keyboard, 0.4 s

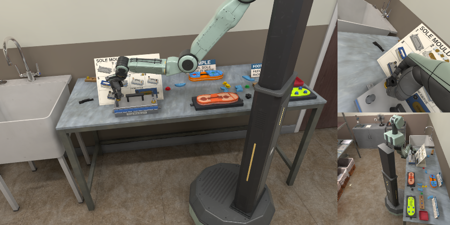R -343 722 1266, 0 100 -1, -56 1 83, 18, tips 20 30 148, 21 79 150, 8 54 76, -14 51 68. Base. Camera 825, -2 57 82, 100 4 0

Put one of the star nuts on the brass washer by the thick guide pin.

> d1 x2 thumb -2 -14 3 index -2 11 2
